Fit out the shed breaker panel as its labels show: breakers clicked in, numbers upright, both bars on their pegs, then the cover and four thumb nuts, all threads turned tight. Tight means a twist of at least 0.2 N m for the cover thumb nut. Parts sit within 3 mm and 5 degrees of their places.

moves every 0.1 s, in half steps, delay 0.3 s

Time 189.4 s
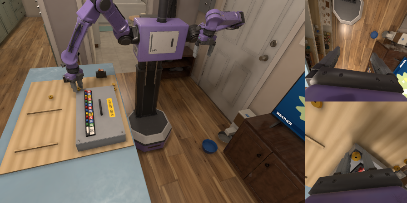C541 R400667452500600500527500596037e444543466 L589611489500600500595500531094e650567546

hold
hold
hold
R500500500500552500463e519506481
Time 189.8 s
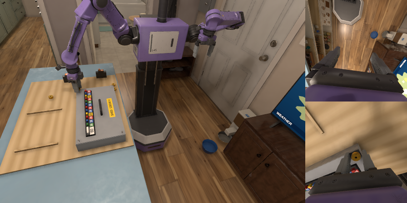C541 R400667452500600500495500600037e440541470 L589611489500600500595500531094e650567546

R500500500500600500500
R500500500500640500500
R500500500500648500500e544520455
R500500500500648500500
R500500500500648500500
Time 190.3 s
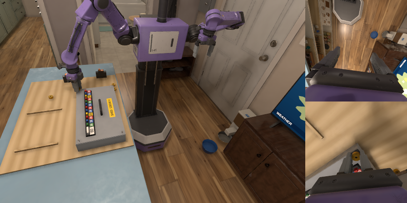C541 R400667452500600500520500598026e443542468 L589611489500600500595500531094e650567546

R500500500500648500500e539526462
R500500500500648500500
R498500499500648500500
R498500499500648500500e528526471
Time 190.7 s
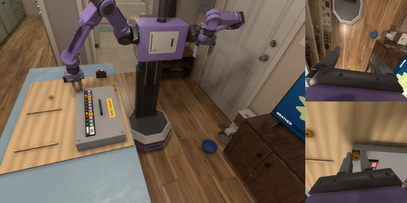C541 R400667452500600500589500546026e450545461 L589611489500600500595500531094e650567546

R498500499500648500500
R498500499500648500500
R498500499500648500500e521522481
R499500502500648500500
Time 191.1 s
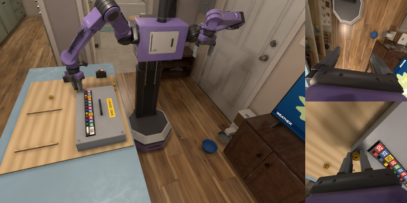C541 R400667452500600500591500459025e455550456 L589611489500600500595500531094e650567546

R499500502500648500500e518522483
R499500502500648500500
R500500500500648500500e512516487
R500500500498648499500e512514489
